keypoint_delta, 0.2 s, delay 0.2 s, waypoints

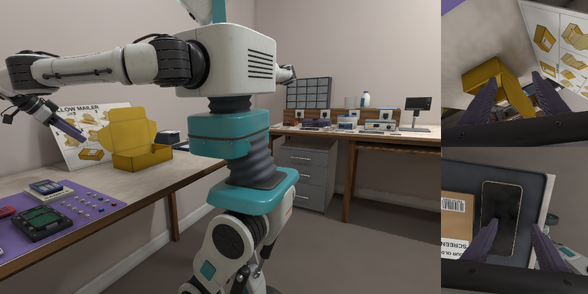R 45 264 1159, 0 100 0, 82 0 -57, 61. L -560 143 876, 39 71 59, -64 -24 73, 64. Base. Camera 300, -1 23 97, 100 4 0

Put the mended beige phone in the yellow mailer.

R498499501481499514516500490 L499501499501500501501501501
